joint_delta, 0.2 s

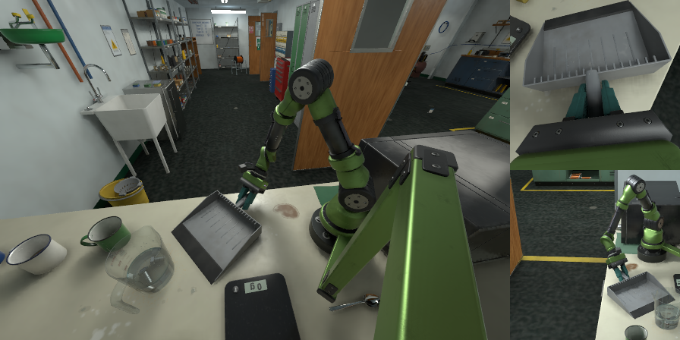R joints -13 30 -21 131 57 65 9, 323 114 38, 7 68 -73, 99 -11 0, 26. Camera 31 431 558, 46 -63 -63, -81 -59 0

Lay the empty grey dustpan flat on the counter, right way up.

R507512505499509503484474
